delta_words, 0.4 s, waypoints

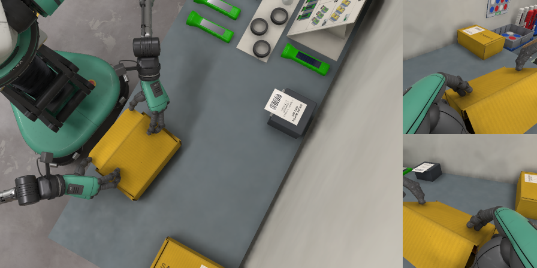R -286 1180 109, 25 80 55, 91 0 -42, 76, tips 15 4 125, 24 93 126, 7 97 125, -9 40 63, -21 39 58. L -175 1180 253, -46 80 -38, -64 0 77, 78, tips 15 -4 125, 23 -96 126, 7 -97 125, -10 -41 64, -22 -39 58. Base. Camera 1339, 0 99 17, 100 0 0

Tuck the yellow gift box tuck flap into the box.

R right 4 away 6 cw 6 close 8t500505500i500496500m500494501r499501497l500501497 L left 4 down 1 near 5 ccw 7 tipright 1 close 5t500498500i500502500m500504500r500501499l500500499 B500500500
